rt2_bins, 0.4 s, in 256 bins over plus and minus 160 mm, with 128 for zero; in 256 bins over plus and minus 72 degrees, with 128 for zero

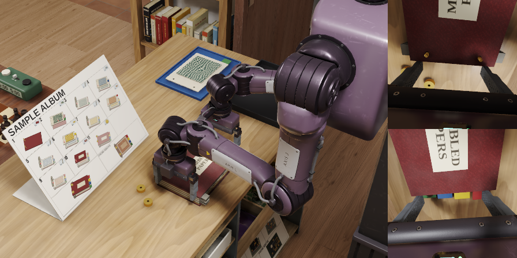R 431 -63 43, -1 -1 -100, 100 0 -1, 110. L 431 169 45, 0 0 -100, -100 -1 0, 110. Base. Camera -226 1040 1204, 43 -63 -65, -83 -56 0

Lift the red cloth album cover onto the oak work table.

0 128 128 134 128 128 128 0 128 127 134 128 128 128 0 128 128 128
